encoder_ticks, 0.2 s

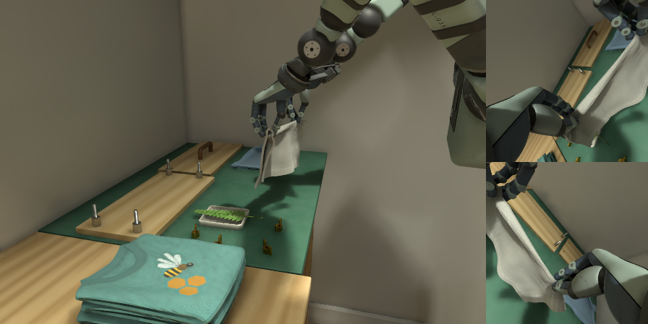R joints 159 -6 33 118 21 -3 15, 480 -31 206, 3 0 -100, 99 12 3, 0, tips 15 29 106, 21 42 105, 3 41 105, -10 38 103. L joints 146 32 49 125 52 5 -10, 477 142 205, 2 0 -100, -99 12 -2, 4, tips 14 -35 104, 17 -51 106, 4 -52 105, -10 -45 102. Torso joints 685. Base. Camera 196 832 378, 43 -85 -31, -89 -45 -1
3860,1977,2418,3394,2286,2010,2222,0,15,29,106,21,42,105,3,41,105,-10,38,103,3704,2417,2603,3474,2634,2105,1932,4,14,-35,104,17,-51,106,4,-52,105,-10,-45,102,685,0,0,2048

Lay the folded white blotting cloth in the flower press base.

3858,1977,2417,3392,2286,2009,2220,0,14,51,97,17,30,100,4,37,103,-10,38,103,3702,2417,2603,3472,2634,2105,1929,0,15,-50,97,17,-39,101,4,-48,103,-10,-45,102,685,2,0,2050
